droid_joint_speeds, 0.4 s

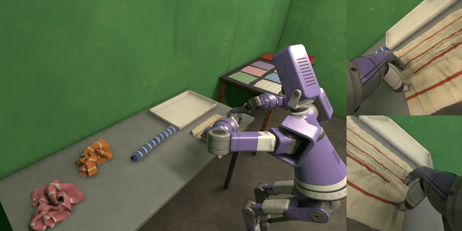R joints 79 57 -61 133 34 -85 68, 463 -166 855, 1 0 -100, 100 1 1, 65, tips 15 7 124, 21 86 125, 4 86 125, -13 87 122. L joints 123 51 -112 132 38 -73 94, 469 136 856, 3 0 -100, -100 -1 -3, 43, tips 15 -18 124, 21 -76 125, 4 -76 125, -13 -76 122. Torso joints 369. Base. Camera 20 1061 1702, 53 -64 -56, -75 -66 5

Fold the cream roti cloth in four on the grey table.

[0.02, -0.01, 0.01, -0.03, 0.06, -0.01, -0.02, 0.33, 0.001, -0.002, 0.001, 0.000, 0.000, 0.000, 0.000, 0.000, 0.000, 0.000, 0.000, 0.000, -0.04, -0.01, -0.01, -0.02, -0.04, 0.01, 0.01, 0.55, 0.000, 0.000, 0.000, 0.000, 0.000, 0.000, 0.000, 0.000, 0.000, 0.000, 0.000, 0.000, 0.000, 0.000, 0.000, 0.000]
